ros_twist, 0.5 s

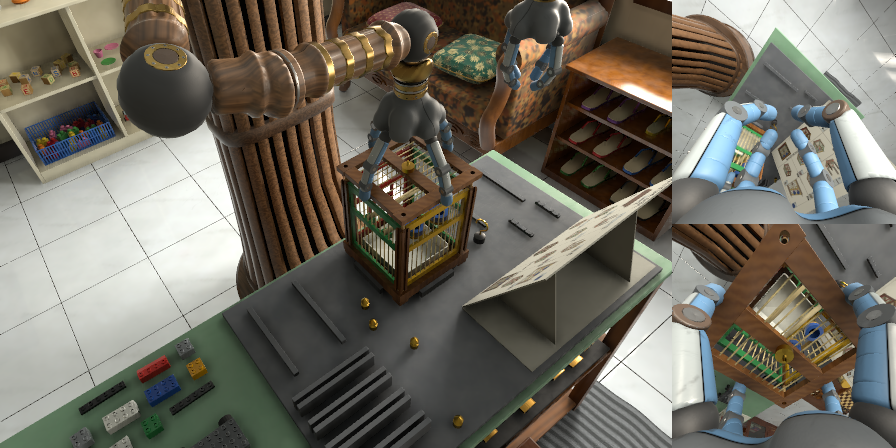R 481 1 291, 1 0 -100, 100 0 1, 195, tips 0 -110 178, 111 0 178, 0 110 178, -110 0 179. L 459 363 341, 0 0 -100, 9 100 0, 36, tips 0 28 179, 28 0 179, 0 -28 179, -28 1 178. Base. Camera 1054 -528 973, -58 35 -73, 58 81 -7

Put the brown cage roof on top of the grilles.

right_twist: {linear: {x: 0.000, y: 0.000, z: -0.048}, angular: {x: 0.00, y: 0.00, z: 0.00}}
right_gripper: {position: 0.185}
right_thumb: {thumb_x: 0.000, thumb_y: 0.000, thumb_z: 0.000}
right_index: {index_x: 0.000, index_y: 0.000, index_z: 0.000}
right_middle: {middle_x: 0.000, middle_y: 0.000, middle_z: 0.000}
right_ring: {ring_x: 0.000, ring_y: 0.000, ring_z: 0.000}
left_twist: {linear: {x: 0.000, y: 0.000, z: 0.000}, angular: {x: 0.00, y: 0.00, z: 0.00}}
left_gripper: {position: 0.036}
left_thumb: {thumb_x: 0.000, thumb_y: 0.000, thumb_z: 0.000}
left_index: {index_x: 0.000, index_y: 0.000, index_z: 0.000}
left_middle: {middle_x: 0.000, middle_y: 0.000, middle_z: 0.000}
left_ring: {ring_x: 0.000, ring_y: 0.000, ring_z: 0.000}
cmd_vel: {linear: {x: 0.000, y: 0.000}, angular: {z: 0.000}}
